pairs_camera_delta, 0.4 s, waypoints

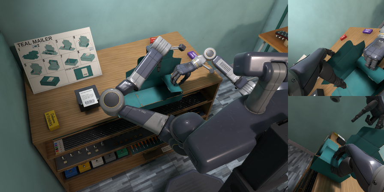R 189 -74 1307, -39 71 58, -85 -3 -53, 28, tips 15 25 124, 24 68 125, 6 68 125, -10 40 66, -21 39 60. L 65 -180 1165, -3 55 83, 11 83 -55, 96, tips 15 12 123, 23 -102 125, 6 -107 125, -10 -40 66, -22 -39 60. Base. Camera 1839, 1 -66 -75

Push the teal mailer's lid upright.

R: position x=+0 y=+10 z=+12 rotation rx=+1.8 ry=+3.8 rz=-3.2 grip=+2 thumb thumb_x=+0 thumb_y=+0 thumb_z=+0 index index_x=+0 index_y=+0 index_z=+0 middle middle_x=+0 middle_y=+3 middle_z=+2 ring ring_x=+0 ring_y=+0 ring_z=+0 little little_x=+0 little_y=+1 little_z=+0 | L: position x=+0 y=+0 z=+0 grip=-1 thumb thumb_x=+0 thumb_y=-1 thumb_z=+0 index index_x=+0 index_y=+5 index_z=+1 middle middle_x=+0 middle_y=+0 middle_z=+0 ring ring_x=+0 ring_y=+0 ring_z=+0 little little_x=+0 little_y=+0 little_z=+0
